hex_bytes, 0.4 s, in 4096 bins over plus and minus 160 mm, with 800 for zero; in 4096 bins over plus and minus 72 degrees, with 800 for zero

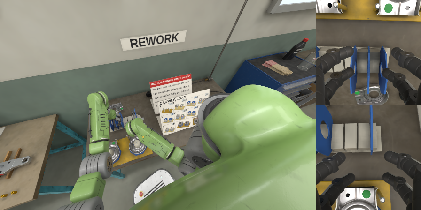R -155 706 372, -17 83 54, 95 0 31, 55, tips 18 -40 147, 18 31 147, -18 30 147, -18 -30 147. L -307 679 353, 0 100 -1, -95 -1 -31, 54, tips 18 41 147, 18 -29 147, -18 -30 147, -18 30 147. Base. Camera 854, 0 80 60, 100 0 0

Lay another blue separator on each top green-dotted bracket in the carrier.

93D86794A7F98F57FFD228008CD80180077E80180079380280086B8025606C2804800800800CFA80072580180086180180086080180079F801800800800
